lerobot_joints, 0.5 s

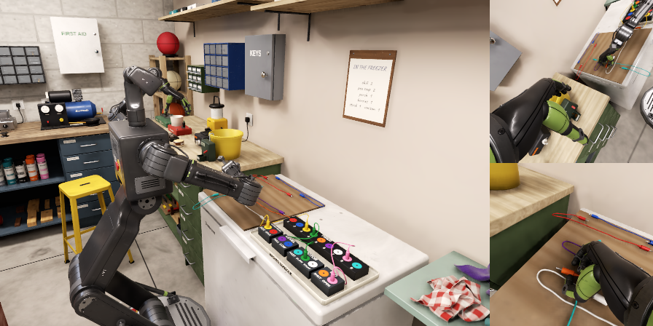R joints 64 21 -88 99 32 -56 89, 480 80 6, -7 41 -91, 99 15 0, 11, tips 18 29 106, 18 66 108, 6 43 74, -10 40 66, -22 40 59. L joints 97 94 -47 111 114 -99 -2, 300 400 367, -1 0 -100, -87 49 1, 96, tips 15 12 123, 21 -106 124, 4 -106 125, -13 -107 122, -28 -104 102. Torso joints 428. Base. Camera -200 -1198 686, 46 82 -34, 87 -49 0
{"right_j1.pos": 64.0, "right_j2.pos": 20.7, "right_j3.pos": -87.8, "right_j4.pos": 98.5, "right_j5.pos": 32.3, "right_j6.pos": -55.7, "right_j7.pos": 89.2, "right_grip.pos": 12, "right_thumb_x.pos": 17.9, "right_thumb_y.pos": 28.5, "right_thumb_z.pos": 105.9, "right_index_x.pos": 17.6, "right_index_y.pos": 66.2, "right_index_z.pos": 107.9, "right_middle_x.pos": 5.8, "right_middle_y.pos": 43.0, "right_middle_z.pos": 73.8, "right_ring_x.pos": -9.7, "right_ring_y.pos": 40.2, "right_ring_z.pos": 66.0, "right_little_x.pos": -21.7, "right_little_y.pos": 39.6, "right_little_z.pos": 59.1, "left_j1.pos": 97.1, "left_j2.pos": 93.8, "left_j3.pos": -47.1, "left_j4.pos": 111.4, "left_j5.pos": 114.4, "left_j6.pos": -99.2, "left_j7.pos": -1.6, "left_grip.pos": 100, "left_thumb_x.pos": 15.1, "left_thumb_y.pos": 12.0, "left_thumb_z.pos": 123.1, "left_index_x.pos": 21.1, "left_index_y.pos": -105.7, "left_index_z.pos": 124.2, "left_middle_x.pos": 4.0, "left_middle_y.pos": -106.2, "left_middle_z.pos": 125.3, "left_ring_x.pos": -12.5, "left_ring_y.pos": -106.9, "left_ring_z.pos": 121.5, "left_little_x.pos": -28.1, "left_little_y.pos": -104.4, "left_little_z.pos": 102.2, "t1.pos": 428.0, "forward.pos": 0.0, "left.pos": 0.0, "turn_left.pos": 0.0}

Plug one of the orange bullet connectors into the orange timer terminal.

{"right_j1.pos": 64.0, "right_j2.pos": 20.9, "right_j3.pos": -87.7, "right_j4.pos": 99.3, "right_j5.pos": 32.3, "right_j6.pos": -56.4, "right_j7.pos": 89.4, "right_grip.pos": 5, "right_thumb_x.pos": 17.0, "right_thumb_y.pos": 32.5, "right_thumb_z.pos": 106.8, "right_index_x.pos": 17.6, "right_index_y.pos": 61.0, "right_index_z.pos": 108.0, "right_middle_x.pos": 5.7, "right_middle_y.pos": 43.2, "right_middle_z.pos": 74.1, "right_ring_x.pos": -9.7, "right_ring_y.pos": 40.2, "right_ring_z.pos": 65.6, "right_little_x.pos": -21.6, "right_little_y.pos": 39.6, "right_little_z.pos": 59.2, "left_j1.pos": 97.1, "left_j2.pos": 93.7, "left_j3.pos": -47.1, "left_j4.pos": 111.4, "left_j5.pos": 114.4, "left_j6.pos": -99.3, "left_j7.pos": -1.6, "left_grip.pos": 100, "left_thumb_x.pos": 15.1, "left_thumb_y.pos": 12.0, "left_thumb_z.pos": 123.1, "left_index_x.pos": 21.1, "left_index_y.pos": -105.6, "left_index_z.pos": 124.2, "left_middle_x.pos": 4.0, "left_middle_y.pos": -106.2, "left_middle_z.pos": 125.3, "left_ring_x.pos": -12.5, "left_ring_y.pos": -106.9, "left_ring_z.pos": 121.5, "left_little_x.pos": -28.1, "left_little_y.pos": -104.4, "left_little_z.pos": 102.2, "t1.pos": 427.9, "forward.pos": 0.0, "left.pos": 0.0, "turn_left.pos": 0.0}
